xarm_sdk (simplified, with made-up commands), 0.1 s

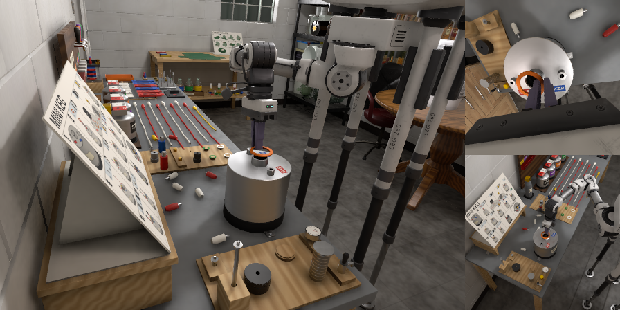R 596 7 205, 6 17 -98, -25 -95 -18, 8. Base. Camera 1104 533 518, -57 -70 -43, -80 60 7
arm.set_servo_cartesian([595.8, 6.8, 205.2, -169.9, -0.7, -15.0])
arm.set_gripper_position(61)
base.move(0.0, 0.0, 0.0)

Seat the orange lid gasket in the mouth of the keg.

arm.set_servo_cartesian([595.9, 6.9, 203.7, -169.9, -0.7, -15.1])
arm.set_gripper_position(1)
base.move(-0.2, -0.2, 0.0)
